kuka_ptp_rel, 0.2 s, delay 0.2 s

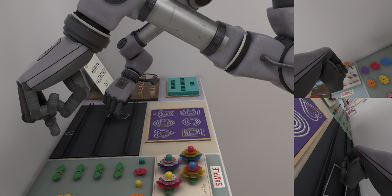R joints -15 41 64 108 -46 -129, 292 -498 12, 36 -10 -93, 46 88 8, 0, tips 15 40 108, 21 52 109, 5 44 68, -11 40 60, -27 38 54. L joints -10 4 132 3 -85 3, 394 281 283, 0 0 -100, -100 0 0, 0, tips 21 -44 80, 20 -47 125, 5 -44 74, -11 -40 66, -27 -37 59. Torso joints 742. Base. Camera 315 870 500, -9 -95 -30, -99 12 -7

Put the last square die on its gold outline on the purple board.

R: PTP_REL {A1 -9.89, A2 4.10, A3 12.48, A4 0.11, A5 5.82, A6 5.39}
R: GRIP(0.2)
